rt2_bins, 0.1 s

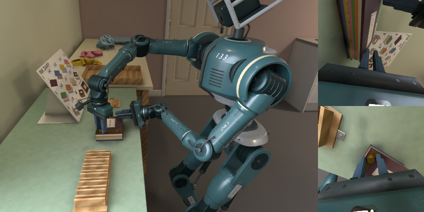R 559 -78 56, 0 -1 -100, 60 -80 1, 29. L 473 -187 56, 90 -38 -23, 21 -8 97, 11. Base. Camera 572 801 604, -26 -86 -45, -96 26 5

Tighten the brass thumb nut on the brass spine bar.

0 128 127 128 128 128 171 189 128 128 128 128 128 128 226 128 128 128
